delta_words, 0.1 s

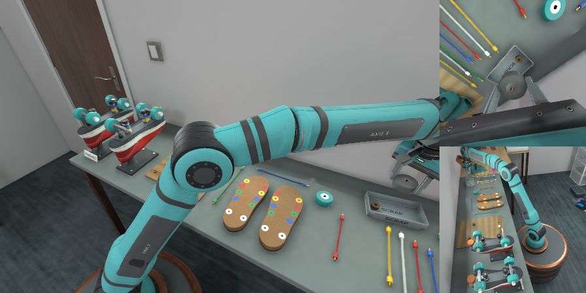R 510 470 438, 7 99 10, -54 -4 84, 53. Camera 1413, -3 59 81, 100 5 0

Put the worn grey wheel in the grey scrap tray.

R right 27 down 44 near 2 tipnear 1 cw 3 tipleft 2 close 10
